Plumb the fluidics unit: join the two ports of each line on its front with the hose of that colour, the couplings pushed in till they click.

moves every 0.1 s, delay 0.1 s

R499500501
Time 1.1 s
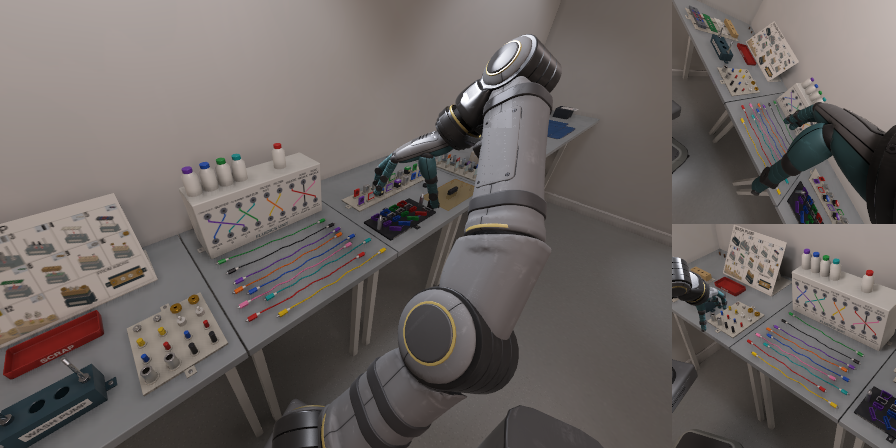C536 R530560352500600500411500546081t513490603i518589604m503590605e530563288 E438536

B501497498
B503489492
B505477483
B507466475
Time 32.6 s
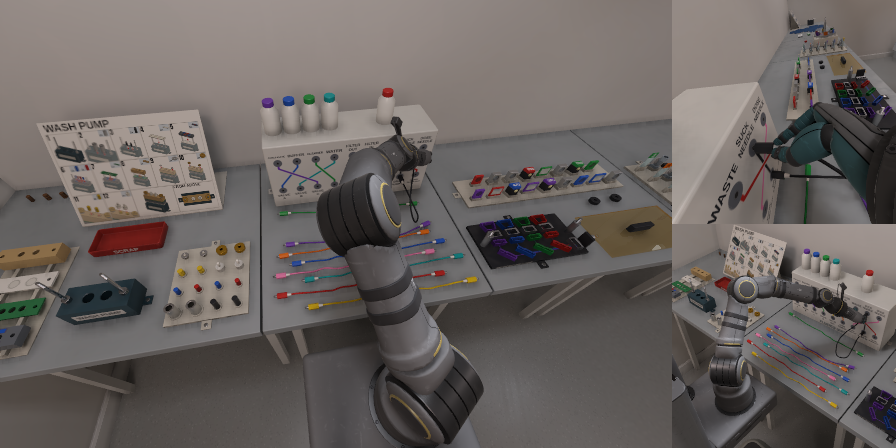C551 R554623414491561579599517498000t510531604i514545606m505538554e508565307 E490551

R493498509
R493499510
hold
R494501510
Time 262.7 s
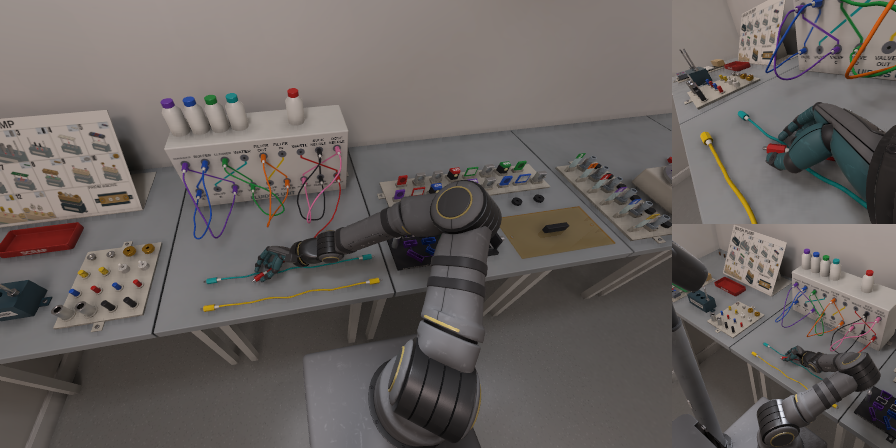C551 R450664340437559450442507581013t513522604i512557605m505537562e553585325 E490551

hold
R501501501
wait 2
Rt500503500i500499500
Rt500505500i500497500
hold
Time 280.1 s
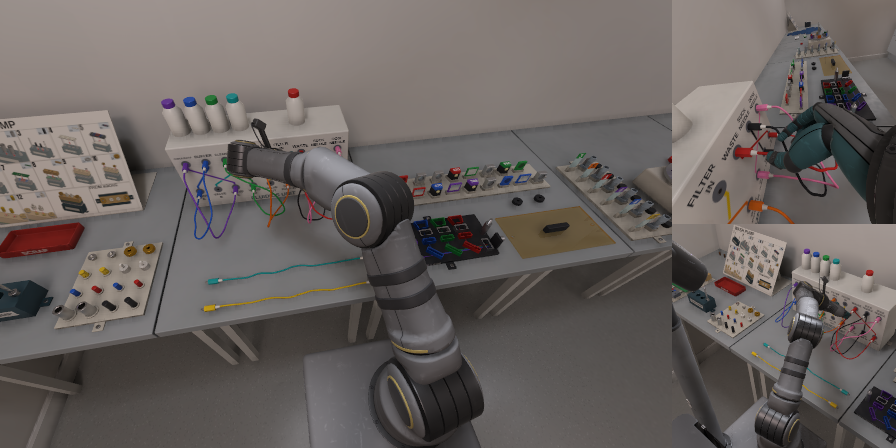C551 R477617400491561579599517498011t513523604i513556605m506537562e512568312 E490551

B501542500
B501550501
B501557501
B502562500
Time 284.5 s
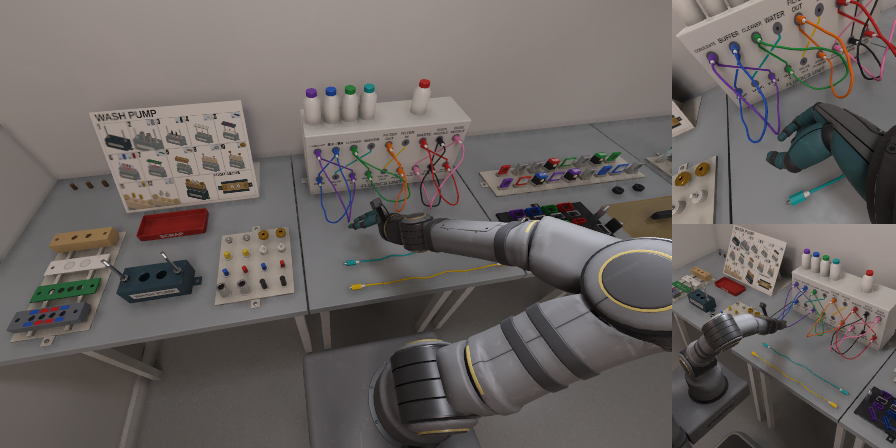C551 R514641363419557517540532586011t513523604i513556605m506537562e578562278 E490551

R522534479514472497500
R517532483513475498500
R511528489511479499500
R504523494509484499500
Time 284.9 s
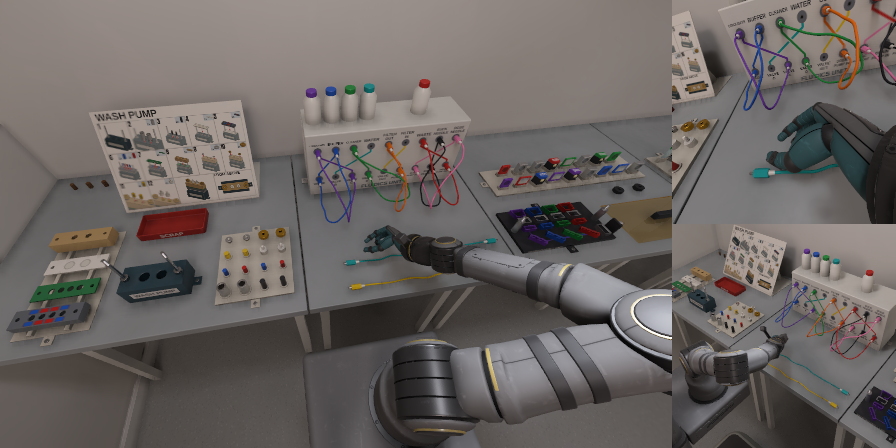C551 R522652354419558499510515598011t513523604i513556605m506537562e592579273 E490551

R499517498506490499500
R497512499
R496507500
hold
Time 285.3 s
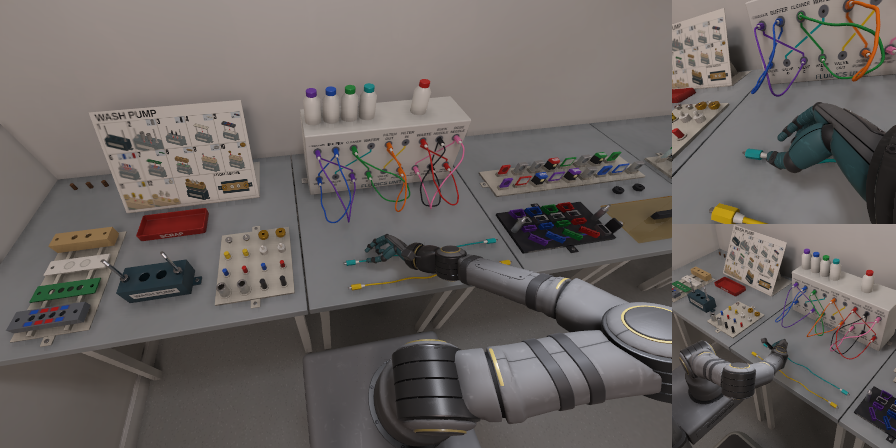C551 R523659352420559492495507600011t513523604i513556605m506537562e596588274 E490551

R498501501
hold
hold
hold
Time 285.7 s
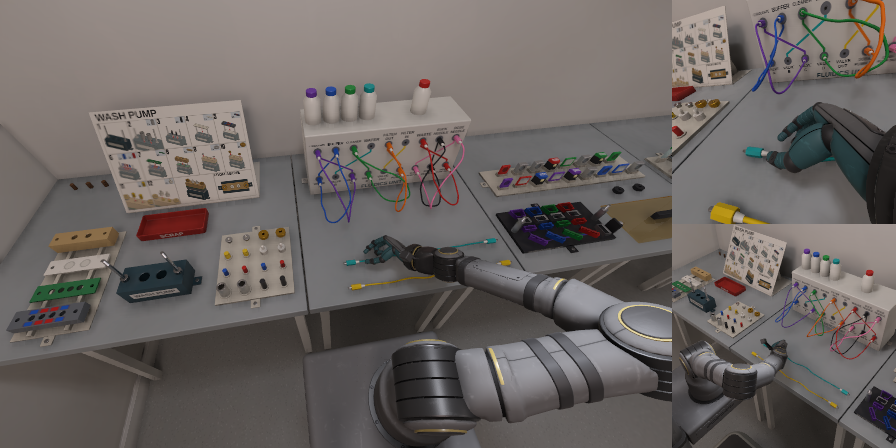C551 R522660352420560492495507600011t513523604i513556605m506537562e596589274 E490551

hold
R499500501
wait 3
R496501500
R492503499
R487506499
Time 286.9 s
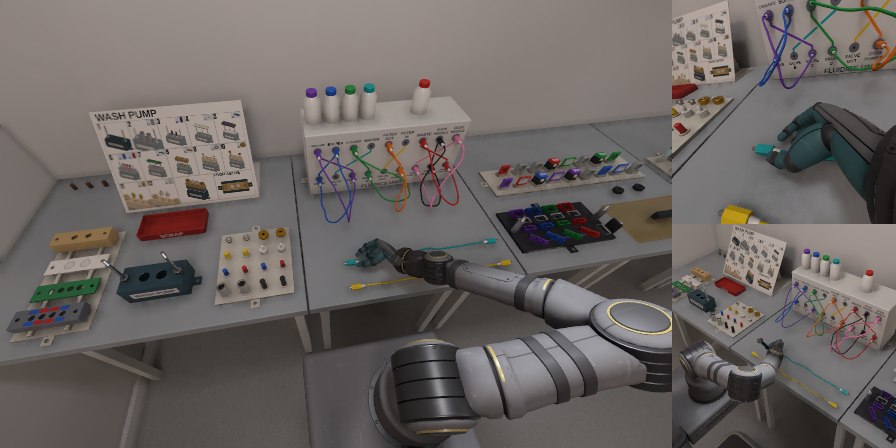C551 R516663352420559492495507600011t513523604i513556605m506537562e597592277 E490551

R497507500
R499504500
hold
hold
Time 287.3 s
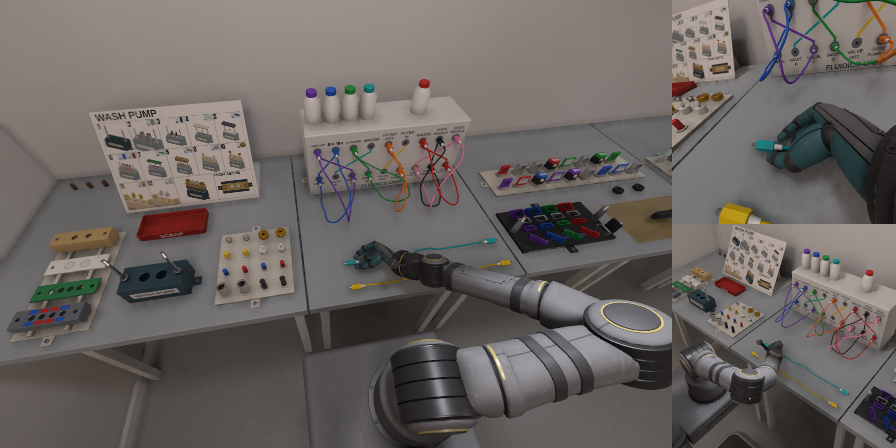C551 R515666352420559492495507600011t513523604i513556605m506537562e597596278 E490551

Rt499502500i499498500
Rt499504500i499496500
R499502500499499500500t500504500
Rt500504500i500495500
Rt500503500i500495500
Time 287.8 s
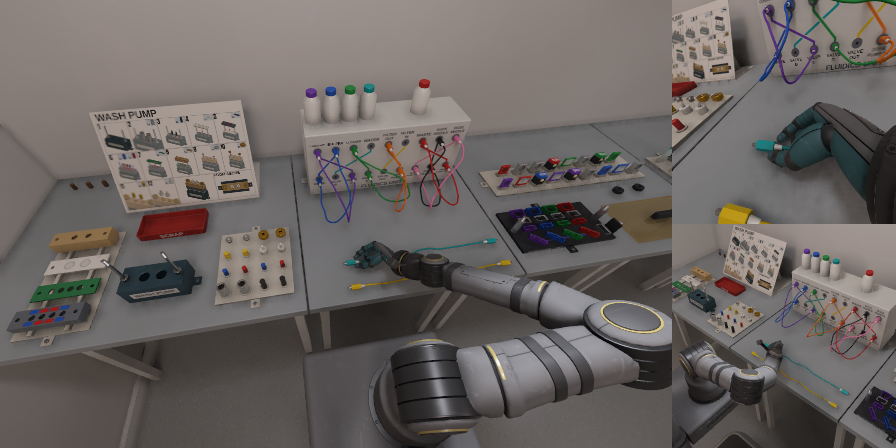C551 R515666352420559492495506600006t513526604i513553605m506537562e597596278 E490551

Rt500503500i500495500
Rt500503500i500494500
Rt500504500i500494499
Rt500502500i500496499
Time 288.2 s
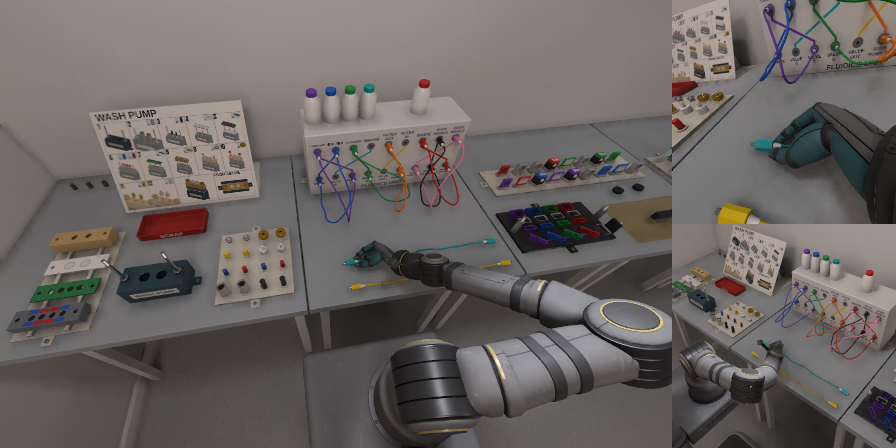C551 R515666352420559492495507600001t513529604i514549606m506537562e597596279 E490551

Rt501505498i501493497m500500498
Rt501506498m500500497
Ri501493498
Rm500500497
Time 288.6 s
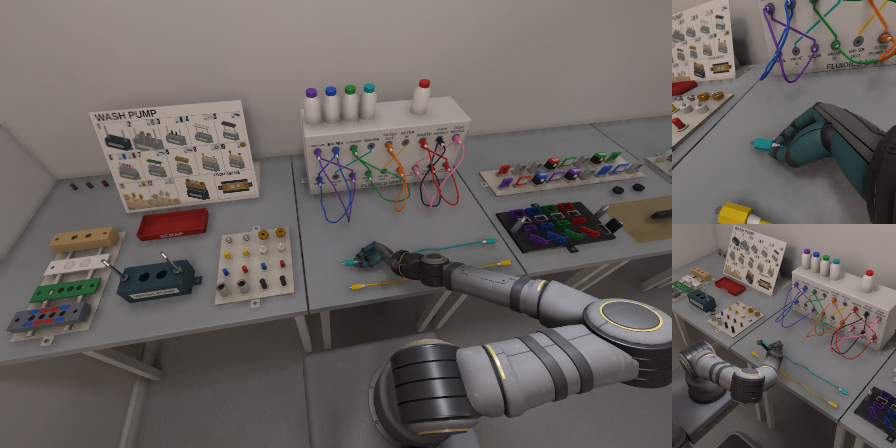C551 R515666352420559491494507600000t513530604i514546605m506537560e597595279 E490551

Rm500500497
hold
hold
R500498500m500500497
R501495501
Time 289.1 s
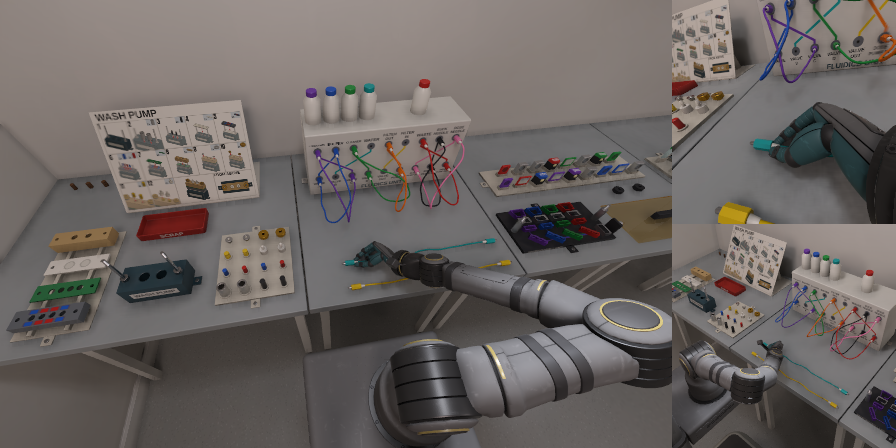C551 R515666352420559491495507600000t513530604i514546605m506537557e597595279 E490551

R501489502500502500500
R502483504499504500500t500504499i500496499
R500476508498507500500m500500501
R499471512497511499500m500500502
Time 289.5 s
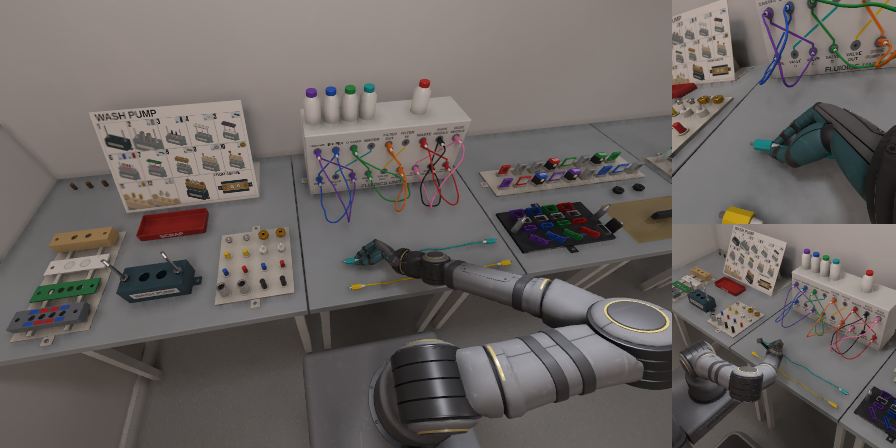C551 R516663352420559493496507600000t513530604i514546605m506537554e597593278 E490551

R496467517496515499500
R495466520495519500500
R494465521495521500500
R493465522494522500500
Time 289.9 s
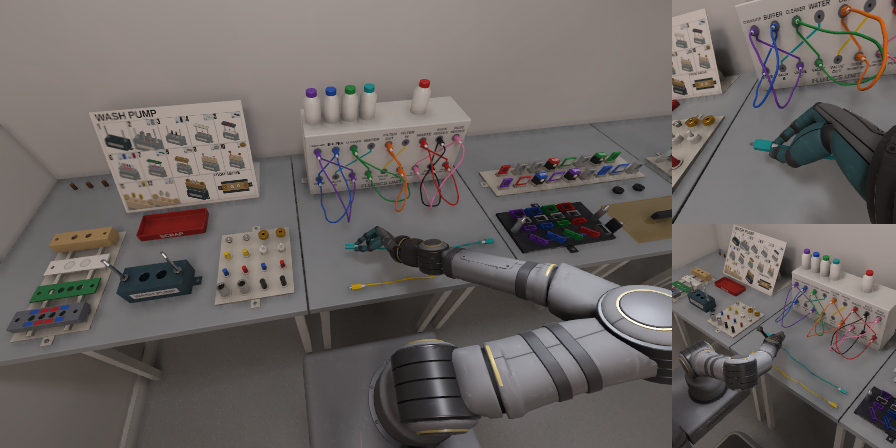C551 R515652357420560503512512599000t513530604i514546606m506537556e593582278 E490551

R493464522494521501500t501505499i501495498m500500501
R492464522494521501500t501506499i501494498
R493465522495521502500m500500499
R493466522495522501500t501507498i501493498
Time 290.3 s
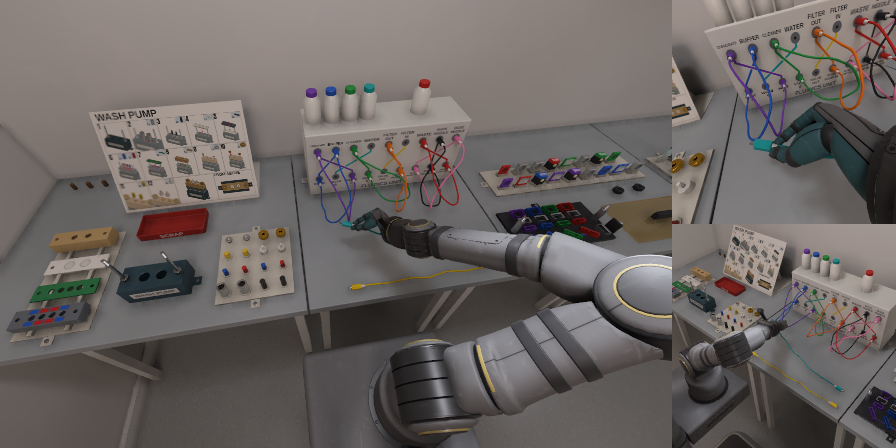C551 R513640365423560519537519591000t513530604i514546605m506537557e582567280 E490551

R492471524495522502500t501507498m500500498e446461503
R490477526495522502500e443467506
R489486529495521503500t501507498i502492497e452480515
R490494532495521503500e466492525
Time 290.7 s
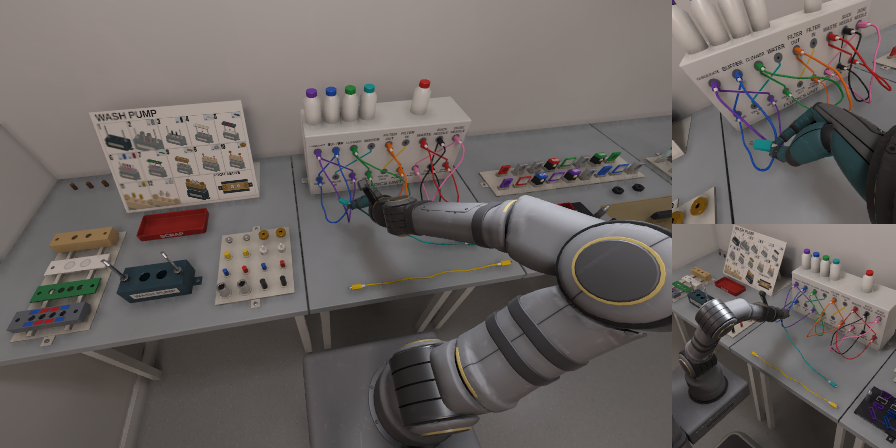C551 R510630374428561534559525577000t513531605i514546606m506537555e564553281 E490551

R489503535495521504500
R489510536495522504500
R489515536496522504500
R489518535496522504500
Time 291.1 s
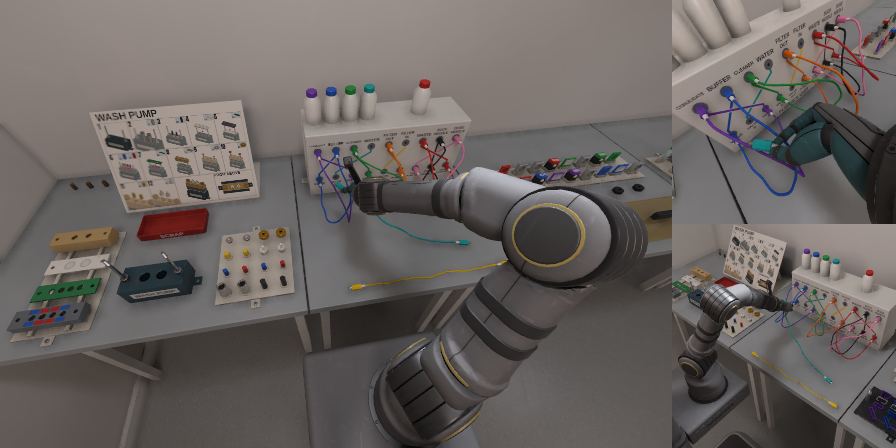C551 R507629386436560548574533558000t513531605i515546606m506537555e556553292 E490551

R490520531496522504500
R491521527496522504500
R493523521497522505500
R494524517497521505500t501505498i500494498
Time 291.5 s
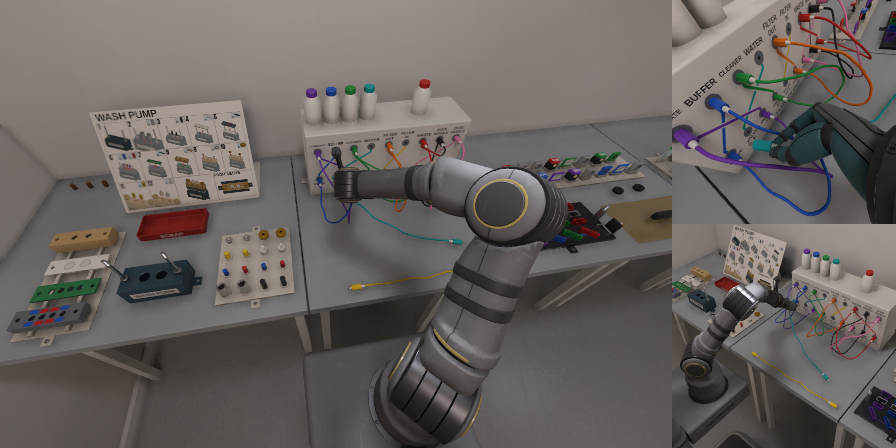C551 R504636397448560560585539535000t513531605i515546606m506537555e553562308 E490551

R496525514498521505500i500495499m500500501
R496525513498521505500
R497522512499519505500m500500502
R497519511499516504500t500505499
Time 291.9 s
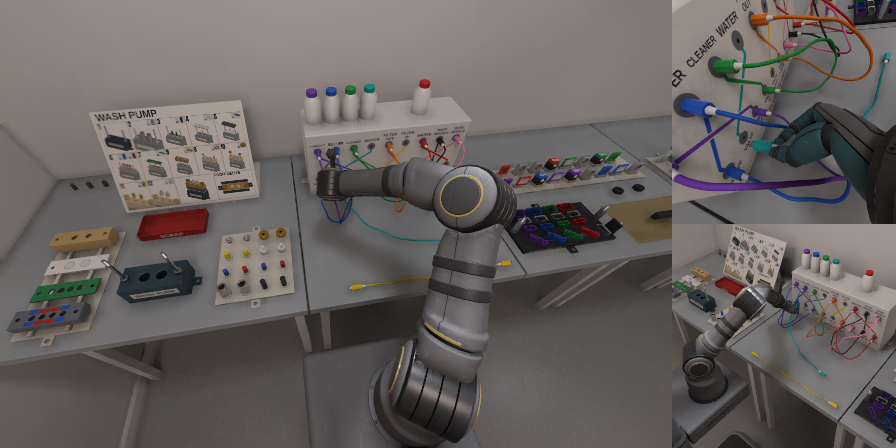C551 R502644403461559570589545512000t513530604i514546606m506537555e548571318 E490551

R498513510499511503500
R498508509500507502500
R499504507
R500501505
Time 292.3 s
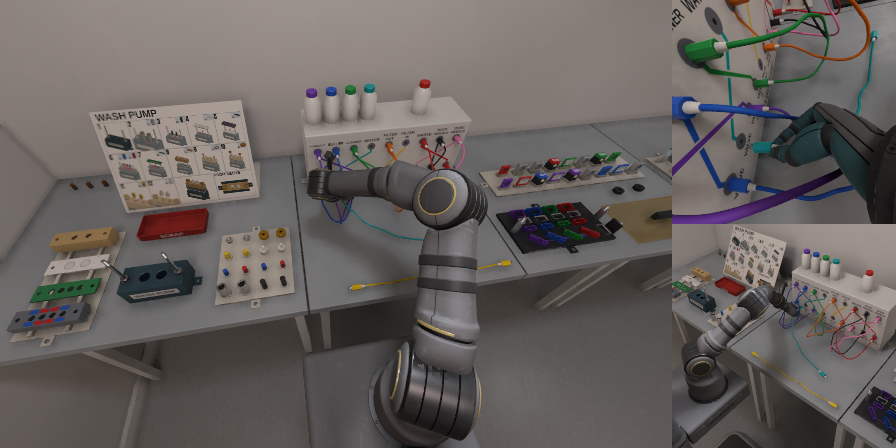C551 R501650407469559575587549497000t512530604i514546606m506537557e543577323 E490551

hold
hold
hold
R502499501
R504499501
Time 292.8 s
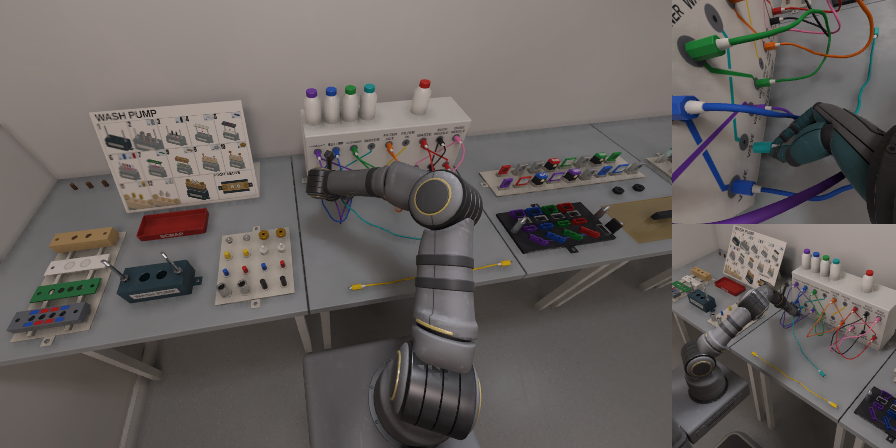C551 R501650408470558575587549496000t512530604i514546606m506537557e543578324 E490551

R505499502
R505499502
R503499504e504504501
R501499505
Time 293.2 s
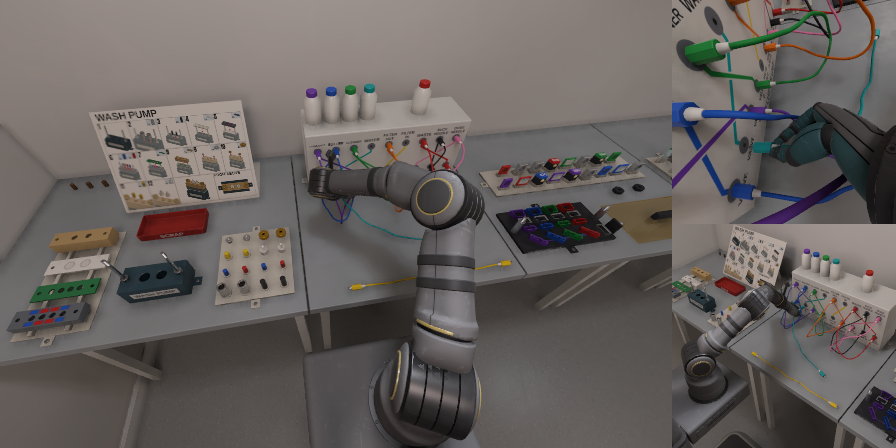C551 R502650409470558575587549497000t512530604i514546606m506537557e543578323 E490551

R500499505
R500499505
R500500505
R500500505
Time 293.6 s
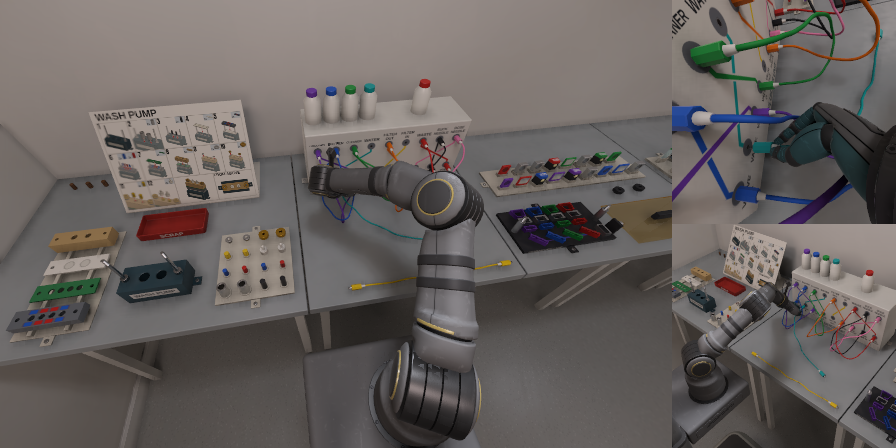C551 R503649410470558575587549497000t512530604i514546606m506537557e544579324 E490551

hold
hold
hold
R498500504t502506498i501493497
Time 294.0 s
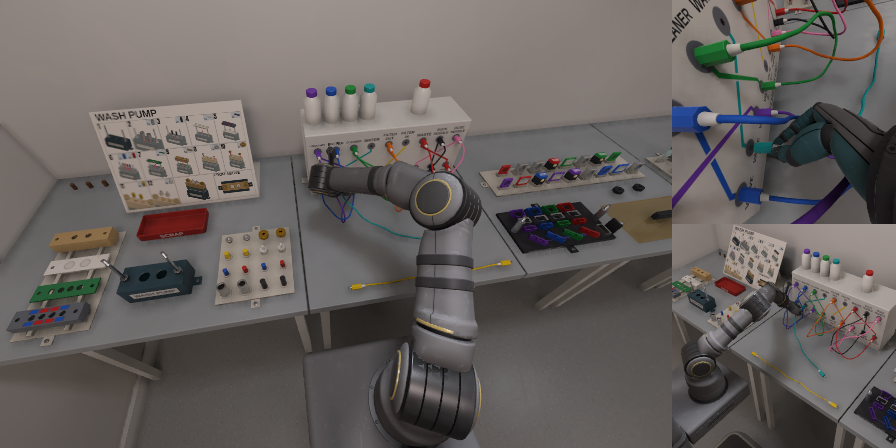C551 R503649411470559575587549496000t511531604i514546606m506537557e543580325 E490551

R496499507t502507498i501492497
R495499508m500500499
R496499508t503507498i501491497m500500498
R497500509
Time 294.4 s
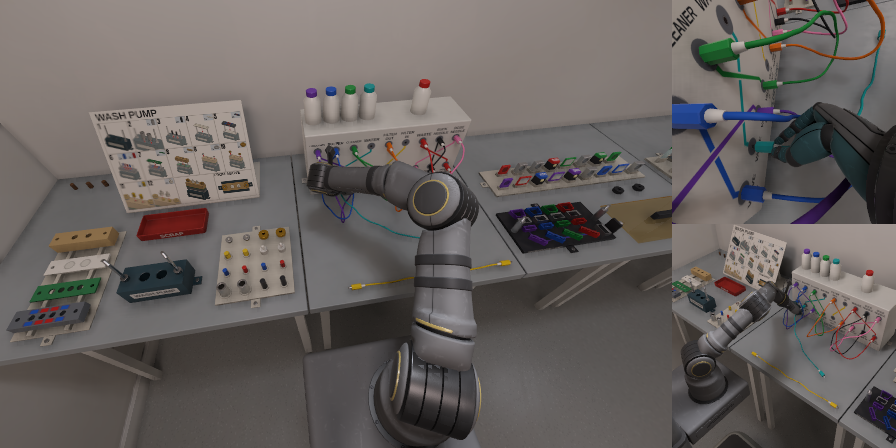C551 R502649412470559575587549496000t510532604i514547606m506537557e542580325 E490551

R498500509
Rm500500499
hold
hold
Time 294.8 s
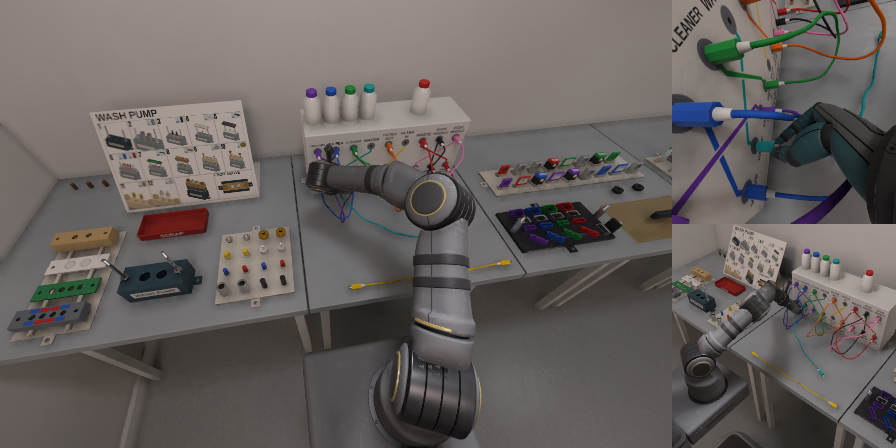C551 R501649413471559575587549496000t510532604i513547606m506537555e542581326 E490551

R498501509
R499501510
R498501512
R497501514
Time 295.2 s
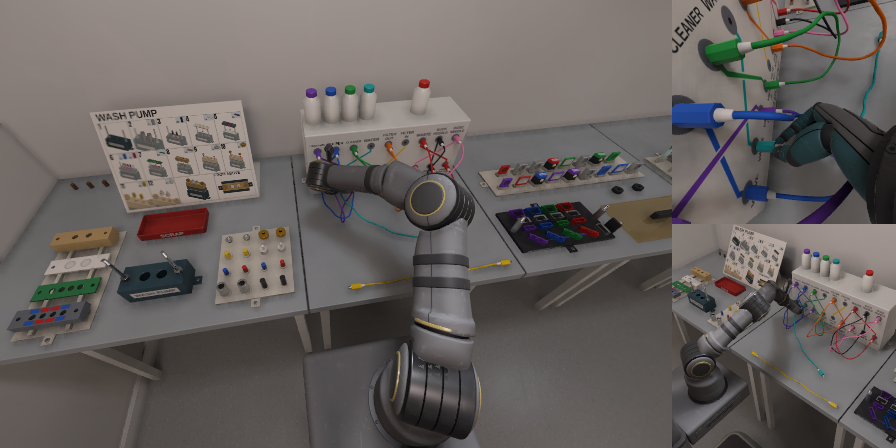C551 R501649414471559575587549496000t510533603i513548606m506537554e542581327 E490551

R496501515
R496501512
R497500510
R498501506
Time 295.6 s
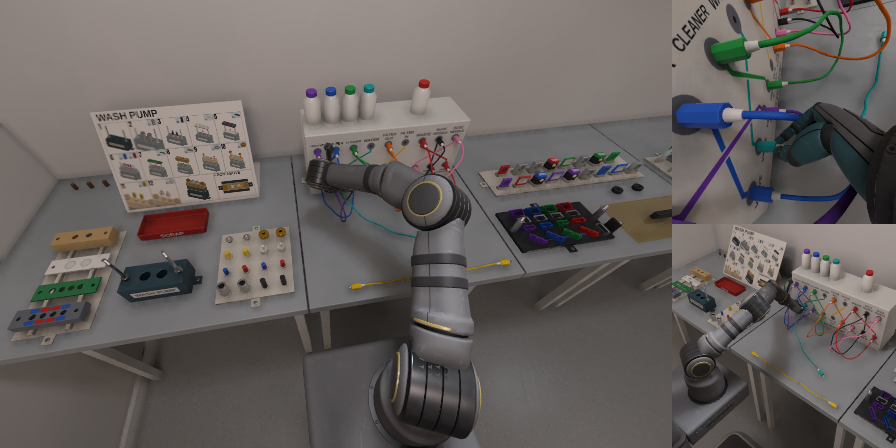C550 R501649415471559575587549496000t508534603i513550607m506537554e541582328 E490551

R500501501
R501502498
R501501498
hold
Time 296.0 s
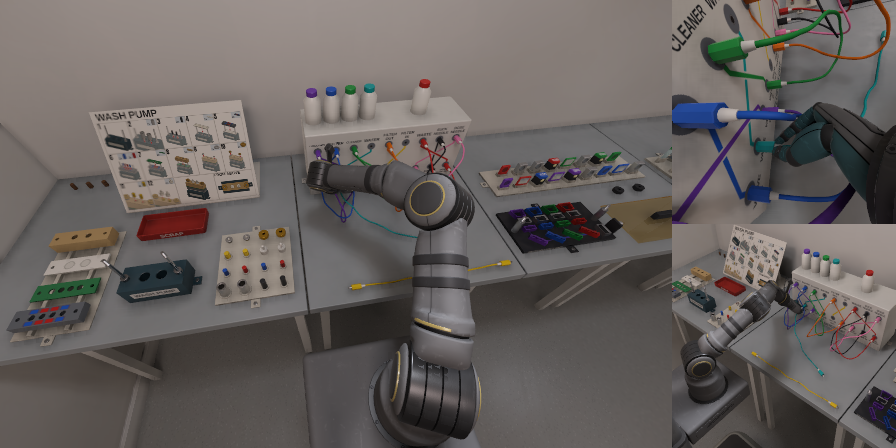C551 R502649413470559575587549496000t510533604i513547606m506537554e542581326 E490551

hold
Rt502505499i501491497
Rt502504499i501493498m500500501
Rt502504499
R500498498t502501500i500497499m500500503
R501495496t502495500i500504499m499500505
R502491492500499500500t502492500i499508499m499499506
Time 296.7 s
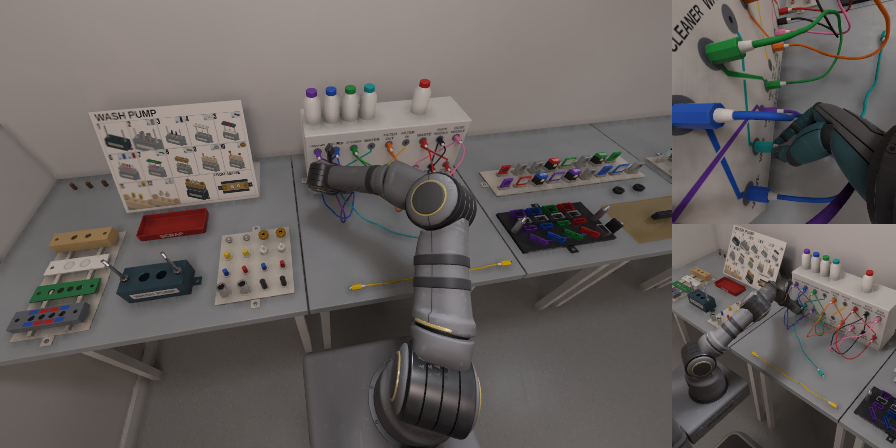C551 R502649413470558575587549497000t511532604i513548606m506537556e542581325 E490551

R503487488500498500500t501491500i499508499
R503484484500495499500t500494500m500500503
R502482482500491498500i500503500
R501481480500487496500
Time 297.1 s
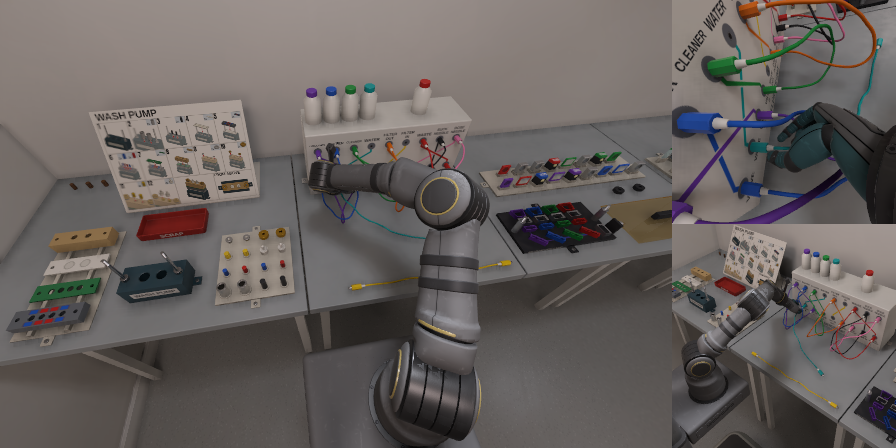C551 R502645409468558574587549500010t512523604i513555605m505536562e544576322 E490551

R501480480501483495500
R503478482502480494500
R504476483502478494500
R506476481502478495500e518477469
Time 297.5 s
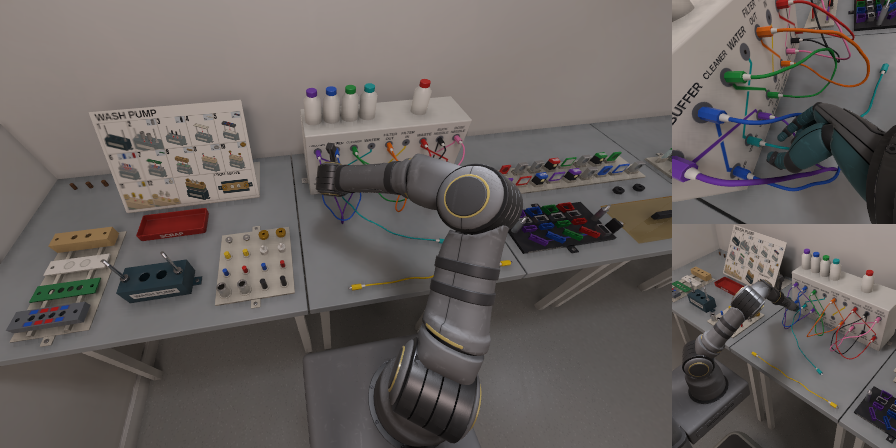C551 R502638402457559568588543519011t512523604i513556605m505537562e549568315 E490551

R507477479503478495500e517477466
R509479475504478495500e515476461
R510480471504478495500
R512483469503479494500
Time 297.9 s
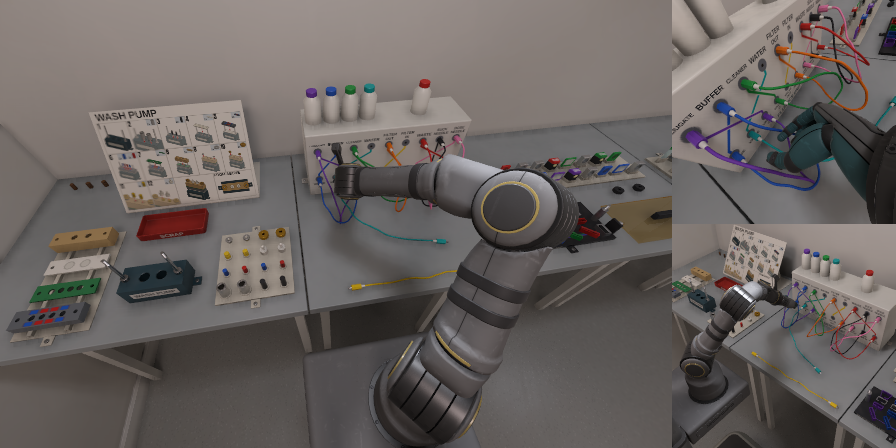C551 R504630394444560557583536543011t512523604i513556605m505537562e555560304 E490551

R514486470502480493500
R518492474500481491500
R521495479499483488500
R525499485498485485500
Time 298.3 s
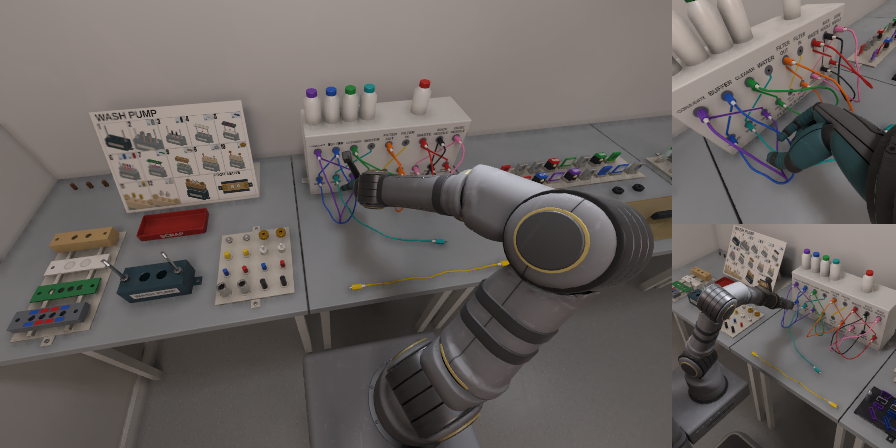C551 R509626383437565544573528562011t512523604i513556605m505537562e555552288 E490551

R527501489497487483500
R529503491497489481500
R530503492497490480500
R530504491497490480500
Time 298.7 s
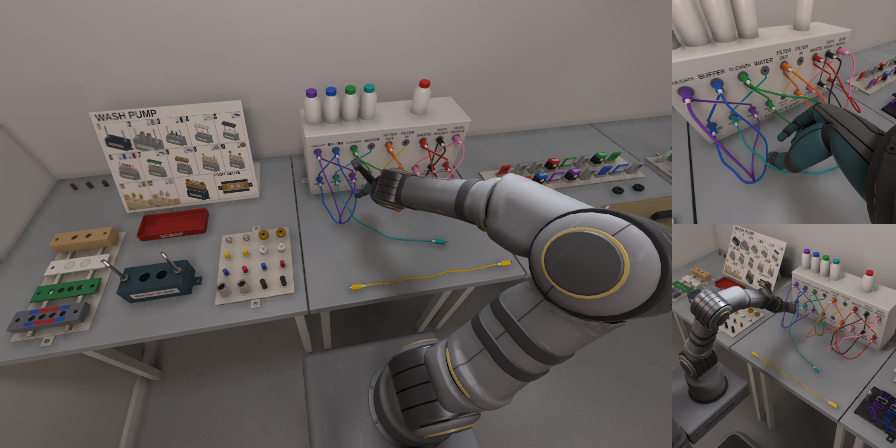C551 R519627379446578533567515573011t512523604i513556605m505537562e559551281 E490551

R530504492497490479500
R531505491496490479500
R531506491496491479500
R531509491495491480500
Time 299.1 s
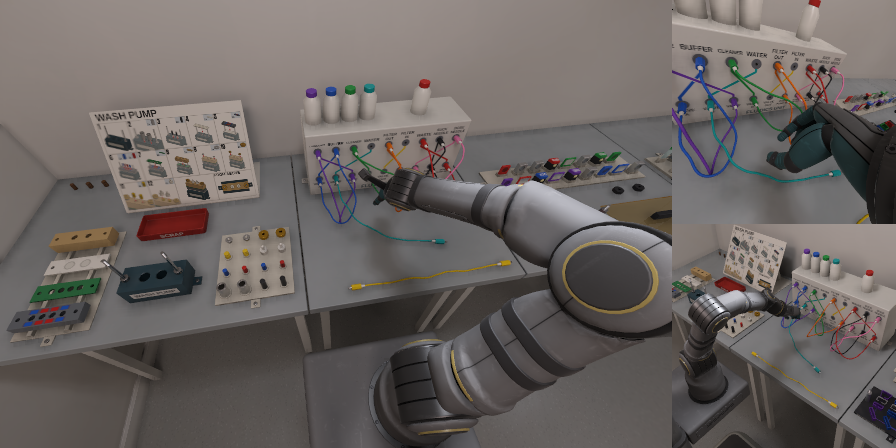C551 R530628375464590525560502580011t512523604i513556605m505537562e562552278 E490551

R531512491495492480500
R531515491494492479500
R531517491494492479500
R531518491494492479500
